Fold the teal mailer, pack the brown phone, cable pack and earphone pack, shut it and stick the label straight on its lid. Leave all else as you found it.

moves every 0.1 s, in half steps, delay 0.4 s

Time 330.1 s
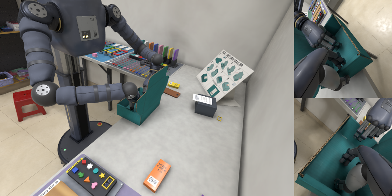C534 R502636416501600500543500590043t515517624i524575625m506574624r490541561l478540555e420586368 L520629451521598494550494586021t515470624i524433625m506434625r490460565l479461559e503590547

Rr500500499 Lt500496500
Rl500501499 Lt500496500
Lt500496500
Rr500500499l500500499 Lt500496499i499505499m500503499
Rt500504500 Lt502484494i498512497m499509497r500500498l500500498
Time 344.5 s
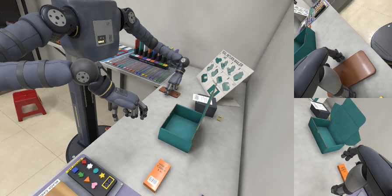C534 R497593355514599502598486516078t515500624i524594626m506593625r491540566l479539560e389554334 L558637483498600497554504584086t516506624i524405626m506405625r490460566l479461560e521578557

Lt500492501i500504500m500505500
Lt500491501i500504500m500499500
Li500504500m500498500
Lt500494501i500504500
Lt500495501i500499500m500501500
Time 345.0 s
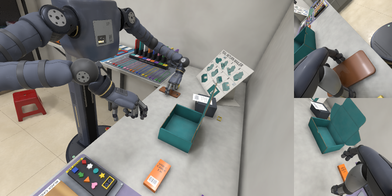C534 R497593355514599502598486516078t515500624i524594626m506593625r491540566l479539560e389554334 L559637483498600497554503584079t515505624i524411626m506411625r490460566l479461560e521578557

Lt500490502i500501500m500504500r500500499l500500499
Lt500483502i500504500m500507500r500500497l500500498
Lt500477501i499508500m500509499l501500497
Lt500477501r500500497l501499497
Lt500478500i500506499m500506499r500500497
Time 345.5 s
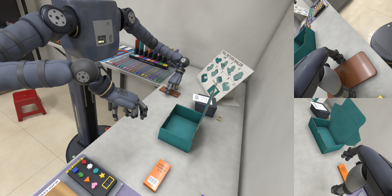C534 R497593355514599502598486516078t515500624i524594626m506593625r491540566l479539560e389554334 L559637483498600497554503584077t515505624i524414626m506411625r490460566l479461560e521578557

Li500507499r500500497l501499498
Li500508499m500506499r500500497l500500498
Lt500479500m500507499l500500498
L497502500r500499497l500500498
L497488500l500499498
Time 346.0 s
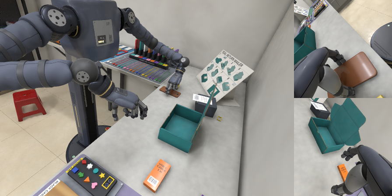C534 R497593355514599502598486516078t515500624i524594626m506593625r491540566l479539560e389554334 L559637483498600498554503584067t515500624i524417625m507417625r490460561l479460555e521578557

L499466498
L499444498t501481499r499499498l500499499
L500430500t501482499i499507499m499510498l500499499
L500424500e511462517
L500440500i499509499r500498499e509468514
L500472500e502488506
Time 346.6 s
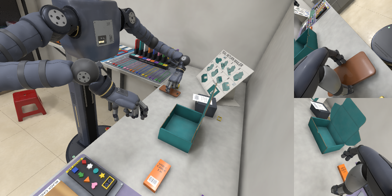C534 R498593355514599502598486516078t515500624i524594626m506593625r491540566l479539560e389554334 L558632483497600496554505584061t514495625i524419625m507417625r490459557l479459552e521576558

hold
hold
hold
L500478477500488500500
L502462452500476500500
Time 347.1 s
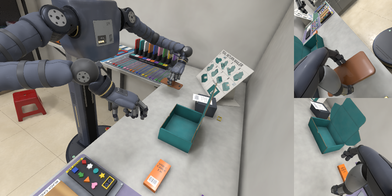C534 R497593355514599502598486516078t515500624i524594626m506593625r491540566l479539560e389554334 L558619483497600496554505584061t515494625i523419625m506416626r490457556l478458551e523569561

L504470438500468500500
L503486431500464500500
L504494429499464498500
L504494429499464498500
L502494429500464500500
L502494429500464500500
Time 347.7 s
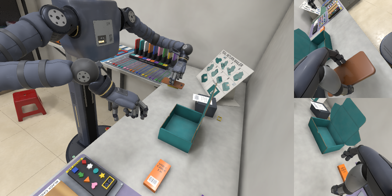C534 R497593355514599502598486516078t515500624i524594626m506593625r491540566l479539560e389554334 L559613474497600496540505592061t514494625i523419625m506416626r490457556l478458551e525571559

L503494428499462498500
L503496428499462498500
L503496431498464501500
L503496431498464501500
L502498429500462500500
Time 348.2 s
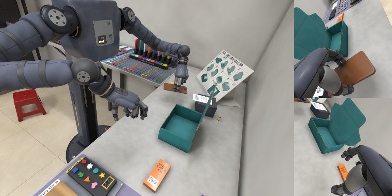C534 R497593355514599502598486516078t515500624i524594626m506593625r491540566l479539560e389554334 L560612455499600496506505600061t514494625i523419625m506416626r490457556l478458551e528577549

L503496428500462497500
L504496429499464498500
L503498431500464500500
L503498431500464500500
L502498429500464500500
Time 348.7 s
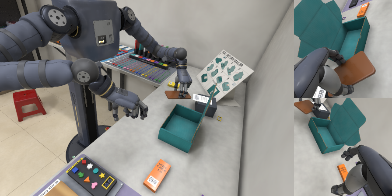C534 R497593355514599502598486516078t515500624i524594626m506593625r491540566l479539560e389554334 L560612435500600495471505595061t514494625i523419625m506416626r490457556l478458551e530586533

L503498428502464499500
L503498428500462497500
L502500429499462498500
L503500431500464500500
L503508433500466500500
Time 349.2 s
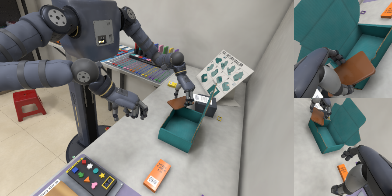C534 R497593355514599502598486516078t515500624i524594626m506593625r491540566l479539560e389554334 L561611415502600496440505579061t514494625i523419625m506416626r490457556l478458551e530592510

L503514441499470498500
L501512466500482500500
hold
L500500503
hold
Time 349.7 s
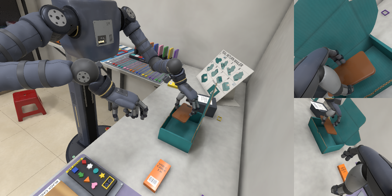C534 R497593355514599502598486516078t515500624i524594626m506593625r491540566l479539560e389554334 L562612395504600497416505554061t514494625i523419625m506416626r490457556l478458551e526592485

hold
Lt500483499
L500518500
L500556500
L500580500
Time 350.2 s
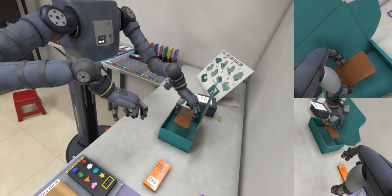C534 R497593355514599502598486516078t515500624i524594626m506593625r491540566l479539560e389554334 L562614391504600498412505547061t514494625i523419625m506416626r490457556l478458551e524591479

L498580501
L498568501
L500550500
L500530500t500492500i500504500m500505499
Lt500499500i500499500m500500501
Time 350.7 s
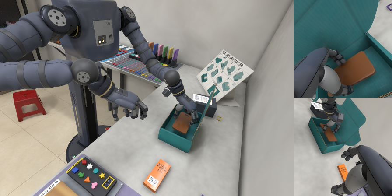C534 R497593355514599502598486516078t515500624i524594626m506593625r491540566l479539560e389554334 L562625390504600498412504547061t514494625i523419625m506416626r490457556l478458551e522594481

Lt500501500i500498500m500498501
Lt500502500i500497500m500497500
Lt500503500i500495500m500495500
Lt501508500i500487500m500488500r500501502l500501501
Lt501507500i500485500m501487501r500504504l500501504
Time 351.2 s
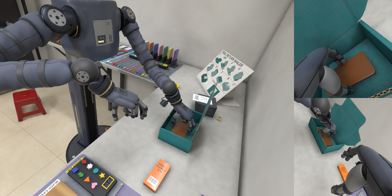C534 R497592355514599502598486516078t515500624i524594626m506593625r491540566l479539560e389554334 L562635390505600497412506547062t514495624i523419625m506416625r490457556l478458551e519597482

Lt501502500i501487499m500492500r500501505l500501503
Li501497500m500499500r500501503l501501505
Li501502501r500499504
L498494501t501500500i500503501l501501504
L498476501i500502500r500499503
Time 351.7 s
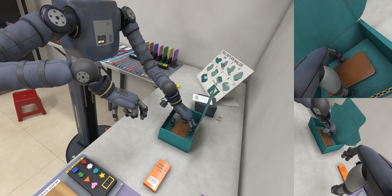C534 R497593355514599502598486516078t515500624i524594626m506593625r491540566l479539560e389554334 L562636390504600497412505547080t514501625i523406625m506406625r490458558l478459553e519597482

L500452500r500500502e516486500
L500434500l500500501
L500422500r500501501
L500418500r500501501
R512510490500508500500t500505500i500497500m500495500 L502434524502508499500t500499500i500501500m500501500r500501501
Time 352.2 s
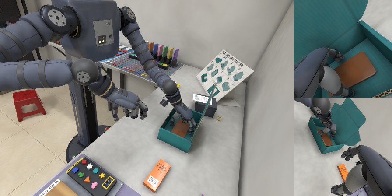C534 R497593355514599502598486516078t515500624i524594626m506593625r491540566l479539560e389554334 L562634390504600497412504547082t515502625i524405626m506405625r490458564l479461559e519597482

R535528474500522503500 L502468566500524500500t500494501i500503501m500503500l500500499
R551540464501534504500i500497500 L506490596500534500500t500497500i500503500l501500500
R557542462501536504500t500501500i500501500m500499500 L508498605500536500500t500497500e521504622
R555540460499536506500t500505500i500499500m500497500r500500499l500500499 L508498605500538500500t500492500i500505500m500504500r500500498l500500498
R553536457498536504500t500501500m499500500r499500500l500501500 L504496603501538502500t500499500i500501500m500502500r500500501l500500501
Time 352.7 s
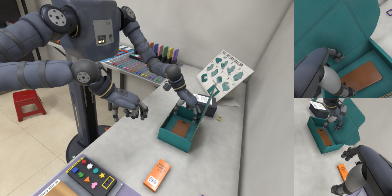C534 R498594353514599502598486513077t515501624i524593626m506592625r491540566l479539560e390555334 L562614392505600498413505549081t515502625i524405625m506405625r490460566l478461560e524592482

R553530457500536503500t500503500i500499500m500499500 L502496601501536502500t500494500i500504500m500505500r500500499l500500499
R554526459500536503500t500498500i500498500m500501500 L505496601498536501500t500504499i500498500m500499500r500500501l500500501
R554522459500538503500 L506498603498538501500
R554520459498538504500m500501500l500499500 L506498603501538502500
R548534464498532504500 L506498603501536502500t500502500
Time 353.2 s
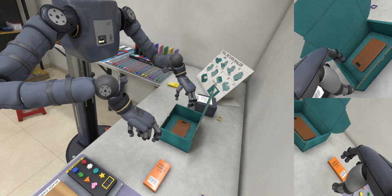C534 R513605342509600499598491481067t515507624i524590626m506587625r490540566l479539559e405568336 L564612420504600496434505575068t515494625i524410626m506410625r490460565l479461558e529592514

R536560471500524503500 L505498601501536502500
R520560481500514500500 L504498600501536502500
R507530492499506498500 L504498600498536501500
L505500601498536501500
L505500601500536500500
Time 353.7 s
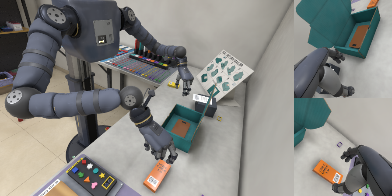C534 R527612331505600497586494450068t515506624i524589626m506588625r490540566l478539560e423577341 L566612448502600495465505593073t515497624i524409626m506409625r490460566l478461559e528581545

R500500500 L505500601501538502500
L504500600501538502500
L504500600500538500500
R500500500 L504502600500538500500
L502520588501532502500
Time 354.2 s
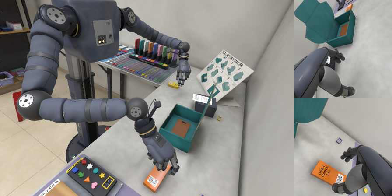C534 R529620329505600497583494444068t515506624i524589626m506588625r490540566l478539560e426580343 L567611476501600495498505600074t515498624i524409626m506409625r490460566l478461559e522564565

L502552566501524502500
L500556538501516502500
L500530513
hold
hold
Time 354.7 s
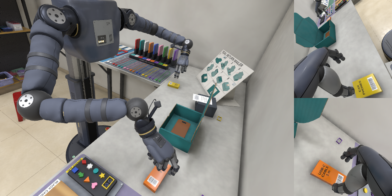C534 R529620329505600497583494444068t515506624i524589626m506588625r490540566l478539560e426580343 L569613503499600495532506595074t515498624i524409626m506409625r490460566l478461559e518554572

hold
hold
R500530500
R500558500
R500560500
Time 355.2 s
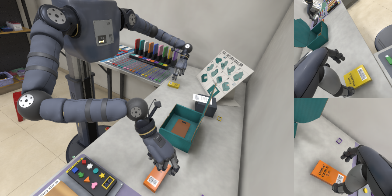C534 R529620328505600497583494444068t515506624i524589626m506588625r490540566l478539560e426580343 L569620508498600495539505592074t515498624i524409626m506409625r490460566l478461559e518558571

R499548498
R498542501
R498538501e501506504
R500522500
hold
